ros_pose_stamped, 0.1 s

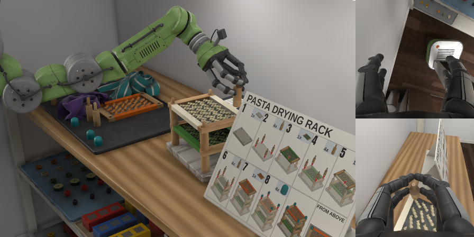R 506 -713 253, -7 -81 -58, -100 8 1, 0, tips 18 -7 146, 18 6 146, -18 17 147, -18 -19 147. L 246 436 68, 0 0 -100, 0 -100 0, 126, tips 18 74 147, 18 -74 147, -18 -74 147, -18 74 147. Base. Camera -744 -1438 803, 73 55 -41, 58 -81 -5
right_pose: {position: {x: 0.5059, y: -0.7126, z: 0.2529}, orientation: {x: 0.603, y: -0.653, z: 0.309, w: 0.340}}
right_gripper: {position: 0.0000}
right_thumb: {thumb_x: 0.0185, thumb_y: -0.0072, thumb_z: 0.1458}
right_index: {index_x: 0.0184, index_y: 0.0061, index_z: 0.1457}
right_middle: {middle_x: -0.0184, middle_y: 0.0172, middle_z: 0.1468}
right_ring: {ring_x: -0.0184, ring_y: -0.0188, ring_z: 0.1470}
left_pose: {position: {x: 0.2465, y: 0.4360, z: 0.0684}, orientation: {x: 1.000, y: 0.000, z: -0.001, w: 0.000}}
left_gripper: {position: 0.1261}
left_thumb: {thumb_x: 0.0184, thumb_y: 0.0740, thumb_z: 0.1466}
left_index: {index_x: 0.0184, index_y: -0.0741, index_z: 0.1465}
left_middle: {middle_x: -0.0184, middle_y: -0.0741, middle_z: 0.1465}
left_ring: {ring_x: -0.0184, ring_y: 0.0741, ring_z: 0.1465}
base: {forward: 0.0000, left: 0.0000, turn_left: 0.000}

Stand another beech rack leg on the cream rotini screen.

right_pose: {position: {x: 0.5088, y: -0.7313, z: 0.2508}, orientation: {x: 0.597, y: -0.656, z: 0.310, w: 0.343}}
right_thumb: {thumb_x: 0.0185, thumb_y: -0.0056, thumb_z: 0.1450}
right_index: {index_x: 0.0184, index_y: 0.0033, index_z: 0.1444}
right_middle: {middle_x: -0.0184, middle_y: 0.0117, middle_z: 0.1449}
right_ring: {ring_x: -0.0184, ring_y: -0.0127, ring_z: 0.1451}
left_pose: {position: {x: 0.2463, y: 0.4359, z: 0.0685}, orientation: {x: 1.000, y: 0.000, z: -0.001, w: 0.000}}
base: {forward: -0.0002, left: -0.0001, turn_left: 0.000}
